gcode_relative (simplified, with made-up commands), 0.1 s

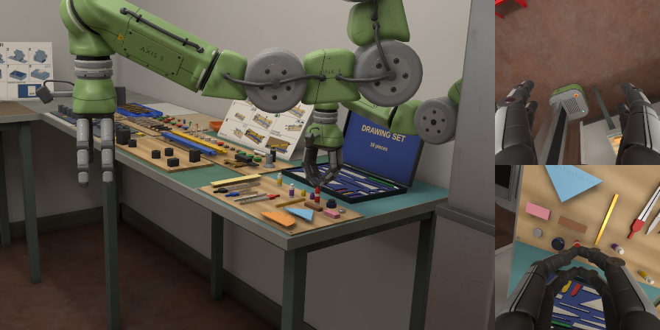R 483 -100 58, 0 0 -100, 90 43 0, 0, tips 18 -4 146, 18 6 147, -18 5 146, -18 -5 146. L 319 532 217, 0 0 -100, 92 -38 0, 126, tips 18 74 147, 18 -74 147, -18 -74 147, -18 74 147. Base. Camera -635 862 495, 80 -53 -26, -55 -84 3

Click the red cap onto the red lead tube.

T1 G91 G1 X-0.6 Y-0.3 Z-3.0
T1 M100 (index) 0.0 1.7 1.3
T1 M100 (middle) 0.0 1.3 0.8
T1 M100 (ring) 0.0 -1.3 0.8
T2 G91 G1 X-0.4 Y0.0 Z0.1
